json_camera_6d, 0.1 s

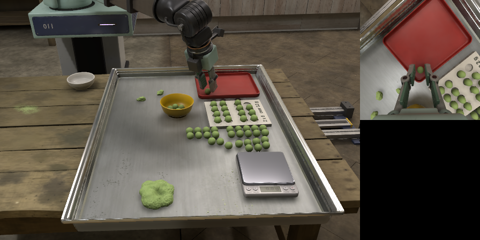R 81 -103 1022, 22 63 74, 82 30 -49, 22. Camera 494, -2 -85 -53
{"arm": {"position": [0.081, -0.103, 1.022], "rotation": [0.531, -0.715, 0.455, 0.819, 0.295, -0.492], "gripper": 0.022}}

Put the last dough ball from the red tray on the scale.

{"arm": {"position": [0.081, -0.097, 1.026], "rotation": [0.531, -0.714, 0.456, 0.819, 0.294, -0.493], "gripper": 0.022}}
